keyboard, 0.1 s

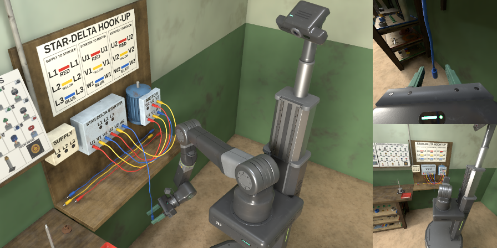R -171 1431 1235, -81 42 -40, -44 0 90, 53. Base. Camera 1903, 0 57 82, 100 0 0

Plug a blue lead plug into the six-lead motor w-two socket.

> a1 f1 s1
